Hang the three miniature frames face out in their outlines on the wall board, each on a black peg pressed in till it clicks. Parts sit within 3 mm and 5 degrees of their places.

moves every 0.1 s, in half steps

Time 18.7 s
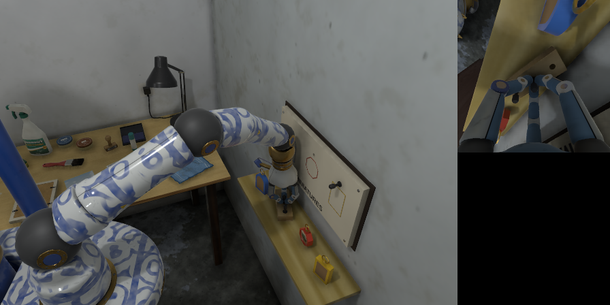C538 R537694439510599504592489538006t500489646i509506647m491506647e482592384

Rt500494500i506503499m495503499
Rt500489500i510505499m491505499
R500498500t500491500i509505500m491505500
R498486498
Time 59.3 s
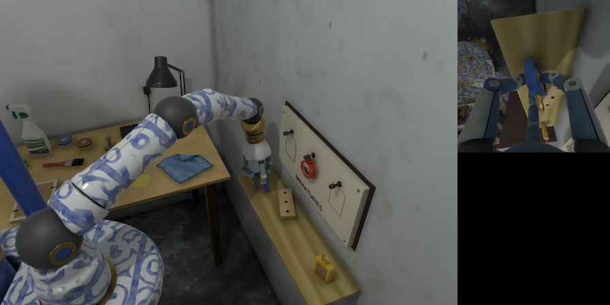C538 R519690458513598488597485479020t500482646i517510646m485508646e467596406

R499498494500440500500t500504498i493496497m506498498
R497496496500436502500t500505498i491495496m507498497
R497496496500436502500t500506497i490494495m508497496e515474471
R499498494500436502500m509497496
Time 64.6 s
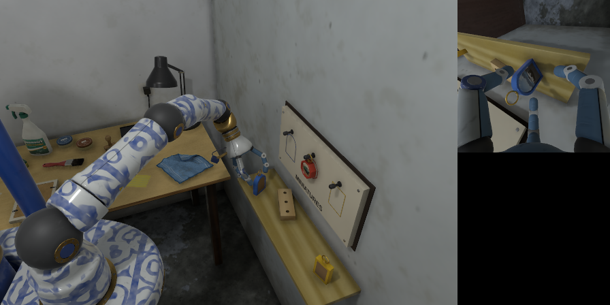C538 R513692463543583464524528593074t500455646i539523647m461522646e458606416

R511520492t500512500i490494500m510494500
R507510493t500501500i498499500m502499500
Rt500503500i496497499m504498500
hold
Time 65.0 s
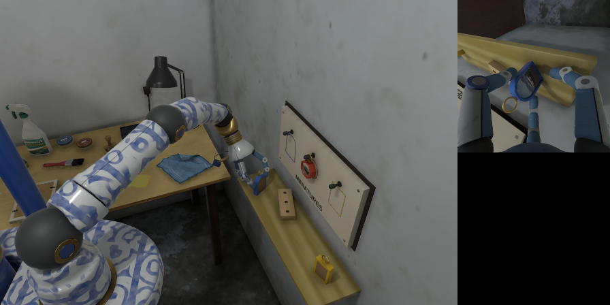C538 R514694462543583464524528593060t500462647i533519646m467519646e459607416

Rt500505499i495497499m505497499
hold
Rt500504499m504497499
Ri498499500
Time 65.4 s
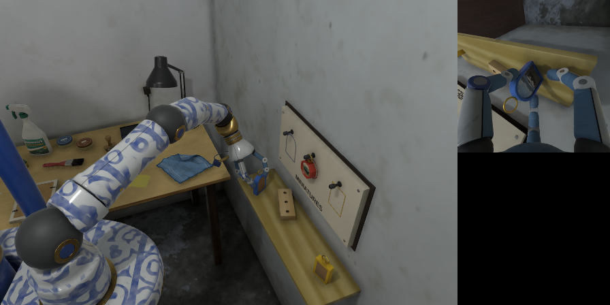C538 R514694462543583464524528593055t500463646i529517646m469519646e459607416

R498488500
R498474498
R501462494500492502500e511462484
R504456489501482504500e512442475
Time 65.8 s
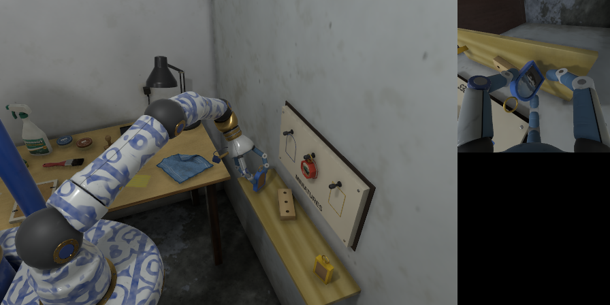C538 R514688461544583466520528594054t500464646i528516646m469519646e459603414

R507454484501474504500e509430470
R511454482501468504500
R513452481501466506500
R512452479501464506500
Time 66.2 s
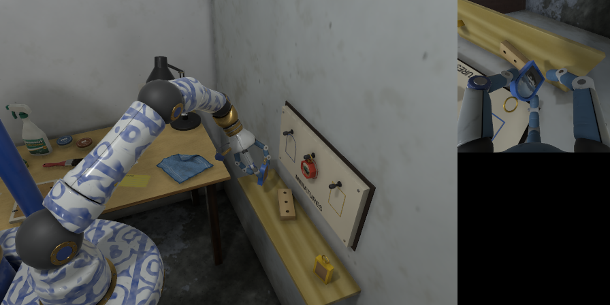C538 R517678458548585479495527596054t500464646i528516646m469519646e461587406

R512452479501462504500
R515454481502464502500m503495500
R515452481502464500500
R514452479500464500500
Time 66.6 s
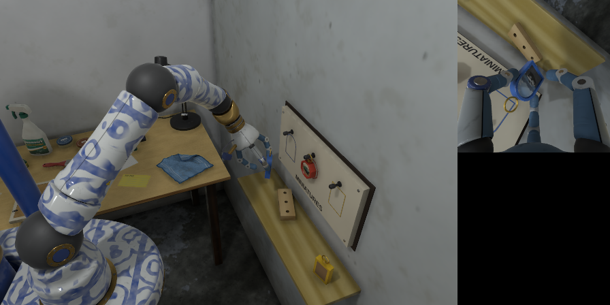C538 R520667454552585494468526591054t500464646i528516646m469519647e461573395

R514452479500464500500
R515454481500464498500
R513456481500464498500
R513456481502466498500
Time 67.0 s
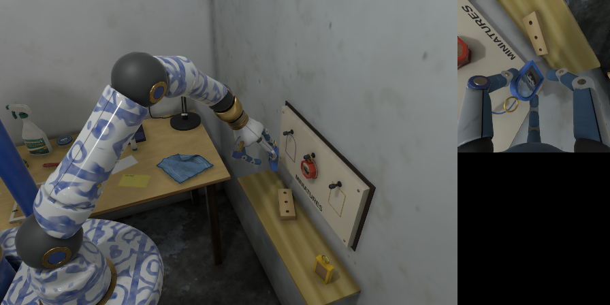C538 R523657450553584509444527579054t500464646i528516646m469519647e460563383

R513460483502470498500
R510468486500474498500
R506478491500482498500
R505486493502488498500
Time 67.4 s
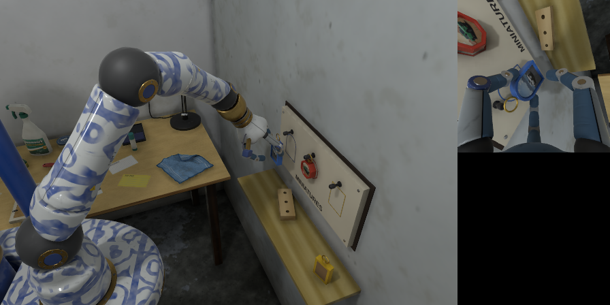C538 R525651448553583518432528568054t500464646i528516646m469519647e459557375

R502490498
hold
hold
R507500503502500500500
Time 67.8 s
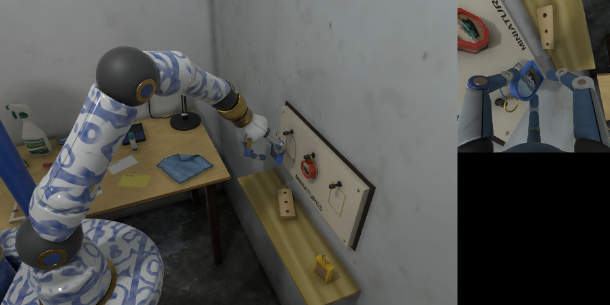C538 R525650448553583520431528567054t500464646i528516646m469519647e458557374

R511498504506498497500
R516498507506498497500
R520498509506498497500
R524498508
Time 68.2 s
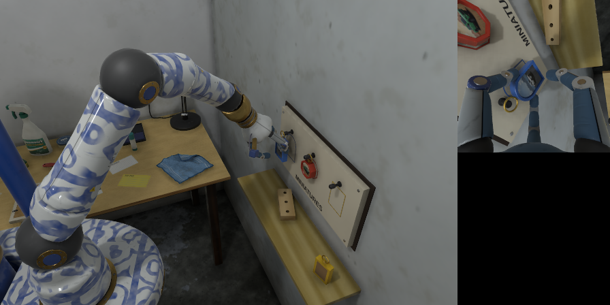C538 R529650449554581524431526567054t500464646i528516646m469519647e460558374

R522498508
R520500509
R515502505
R509502502
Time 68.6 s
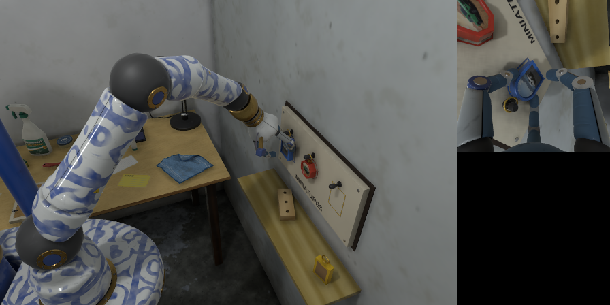C538 R533650451554581524431526567054t500464646i528516646m469519647e462560375

R502504502
R500504500
R500504500
hold
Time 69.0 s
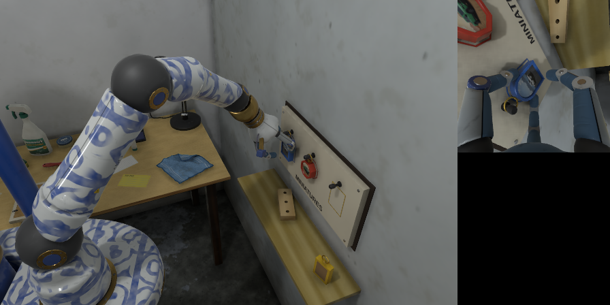C538 R533651451554581524431526567054t500464646i528516646m469519647e463560375

R498502498t500502500m502496499
R498504498t500501500m501499500
R498504498t500499500m500501500
Rt500499500i501501500m499501500
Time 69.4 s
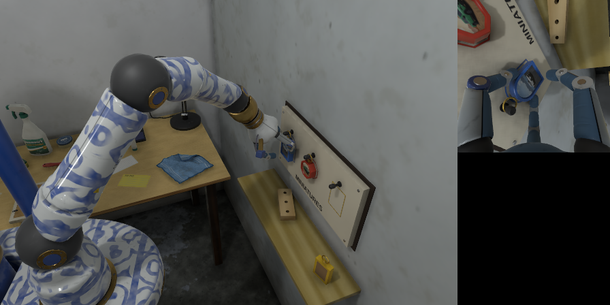C538 R533652451554581524431526567055t500462647i528516646m468519647e463560375

R498504498t500498500i502501500m499501500
Rt500498500i503502500m498502500
R500504500t500495500i507504500m495503500
R500504500t500493500i510506501m493504500
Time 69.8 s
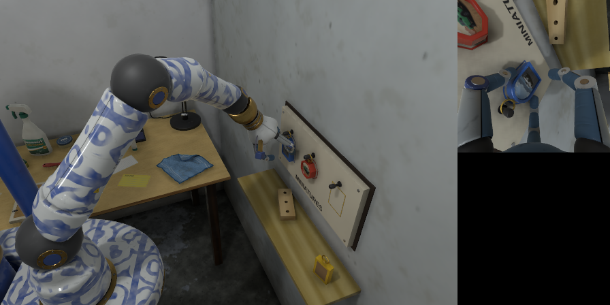C538 R532653451554581524431526567064t500458647i532519646m465521647e463561375

R498502500m494502500
hold
Ri503501500
hold
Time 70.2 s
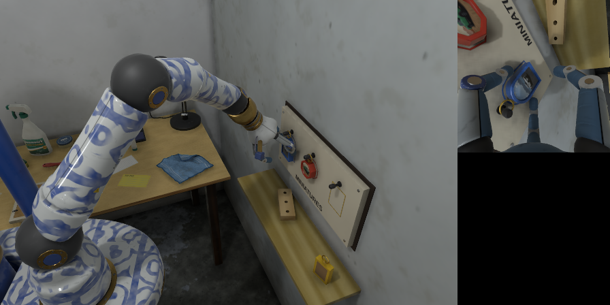C538 R532653451554581524431526567075t500454647i539523647m460523647e463561376

hold
hold
hold
hold
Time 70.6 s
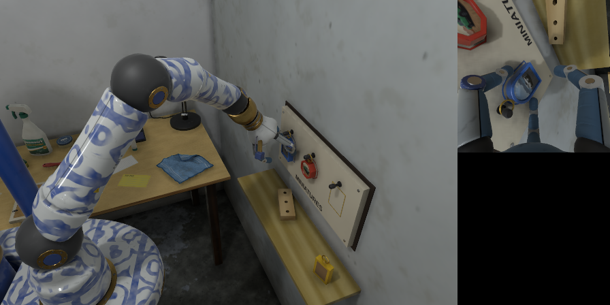C538 R532653451554581524431526567076t500454647i540523647m460523647e463561376

hold
hold
hold
hold
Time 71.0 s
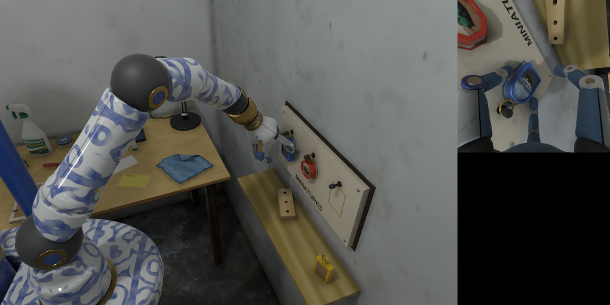C538 R532653451554581524431526567076t500454647i540523647m460523647e463561376

R487498494
R473496487t500503500i497499500m503499500
R461498475504498501500t500508500i492496500m508496500
R461502465509496504500t500505500i496498500m504498500
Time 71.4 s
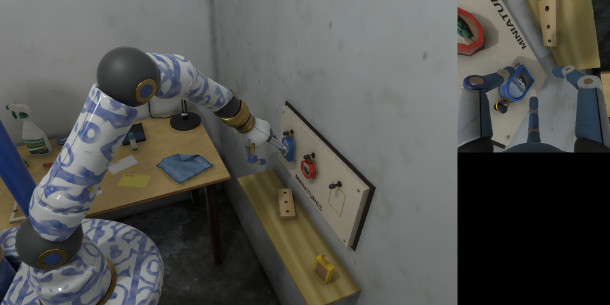C538 R526653447553580527430524567066t500459647i536521647m464521647e459557374

R481510453518490511500t500504500i495497499m505497499
R502520443527488515500t500502500i498499500
R515528430532494518500t500505500i496498500m505497500
R520534421533506522500t500505500i496498500
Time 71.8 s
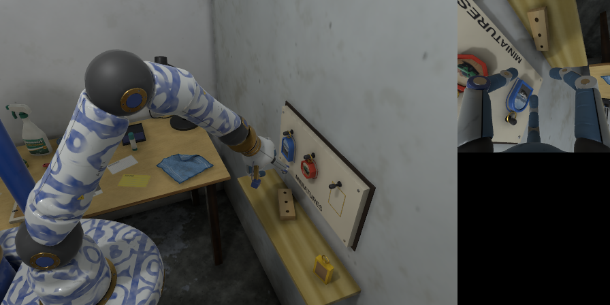C538 R526657434542579545425502566058t500463647i532519647m468518647e459553361

R526538412527526525500t500503499m503498499
R530538411517542527500t500504499i495497499m505497499
R530538421509550527500t500501500i499499500m502499500
R530534429502554524500t500503500i497498499m503498500
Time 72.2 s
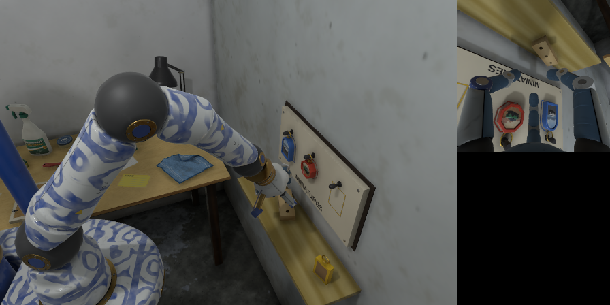C538 R533665416541581541452481586049t500467646i529516646m472516646e466557349

R526530440498554521500t500499501i501500501m498501501
R523526447495554515500
R524524453494554509500
R523520459491552504500
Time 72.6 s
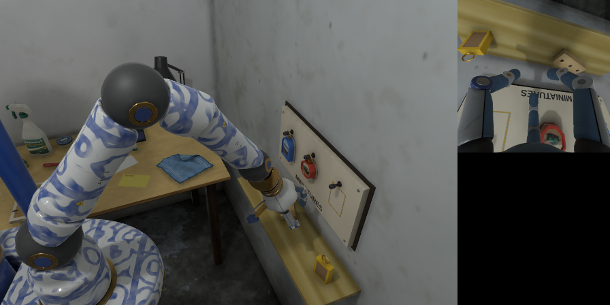C538 R538672404544587522492480598051t500466647i529517647m471517647e465557358

R522518463488550500500
R520516468487550498500
R517514472487548494500
R518512476484546493500e489526573
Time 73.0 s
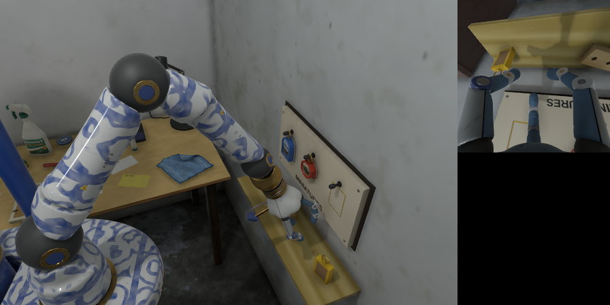C538 R542676396549587497528488595052t500466647i529517647m471517647e462560375

R517510481484544491500
R517510481484544491500
R515510483482542489500
R516512485482540489500
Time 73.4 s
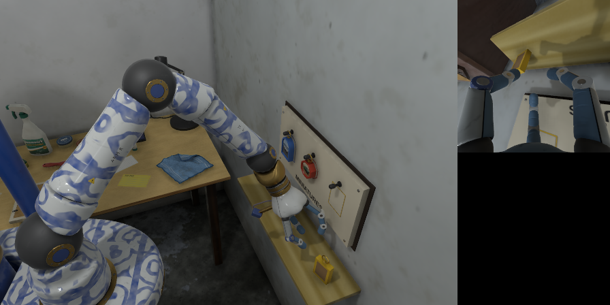C538 R546679391549582471557496582052t500466647i529517647m471517647e462568388

R514512485484540489500
R514512485484538491500
R512510488484534491500
R508510490488528492500
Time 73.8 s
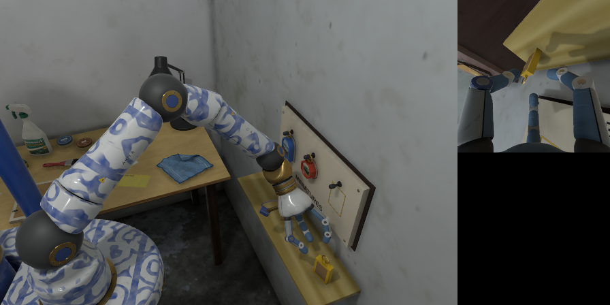C538 R549681387543575449577499564052t500466647i529517647m471517647e465579397

R507506493491520496500
R505502495493512497500
R504502497498506498500
hold
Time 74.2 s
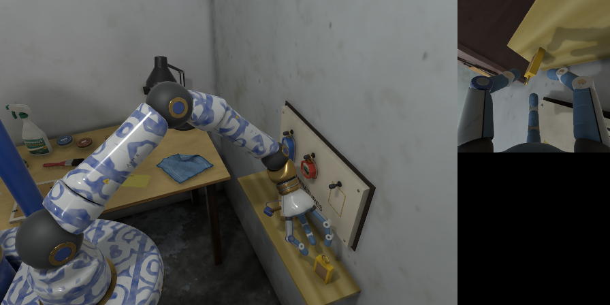C538 R550682386539572443582500557052t500466647i529517647m471517647e467584399

hold
hold
R505506493
R510516486500498498500
R514526479
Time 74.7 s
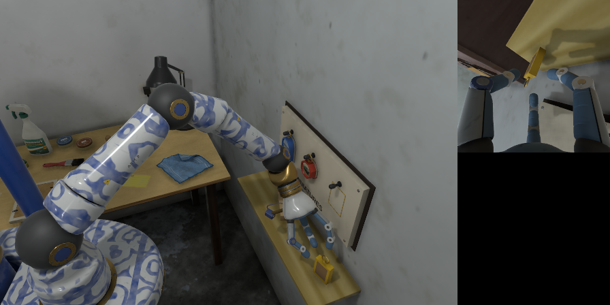C538 R551684384540572443582500557052t500466647i529517647m471517647e468586399

R518530476500498500500t500503500i497498500m503498500
R518530476t500509500i492496500m508496500
R514526479t500513500i489494500m511494500
R511520484t500513500i488494500m511494500
